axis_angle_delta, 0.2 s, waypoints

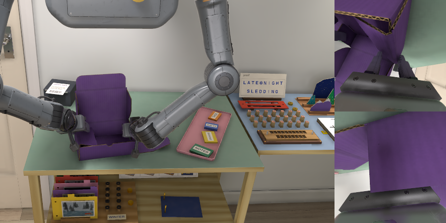R 218 -104 52, 84 4 -54, -5 100 0, 2. L 206 90 72, 68 -31 -66, 19 95 -24, 46. Base. Camera -1019 105 870, 83 -23 -50, -22 -97 8

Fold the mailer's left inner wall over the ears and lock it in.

right position: -0.1 0.2 -0.5; rotation: 0.00 0.86 0.51 0.9; gripper: 0.5
left position: -0.1 -0.2 -1.3; rotation: 0.72 0.04 0.69 9.3; gripper: 4.6
base: 0.0 0.0 0.0
